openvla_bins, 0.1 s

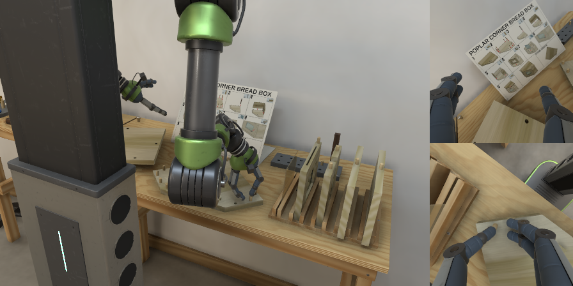R 100 158 1137, 9 94 33, -96 17 -22, 18, tips 0 -18 145, 12 17 147, -12 17 146. L -221 -173 1372, 66 11 74, 37 81 -45, 126, tips 0 75 145, 12 -74 147, -12 -74 147. Base. Camera 654, 2 -91 -42

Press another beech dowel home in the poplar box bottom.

128 128 128 128 128 128 37 128 128 128 128 128 128 128 128 128 128 128 128 128 128 128 255 128 128 128 128 128 128 128 128 128 128 128 128
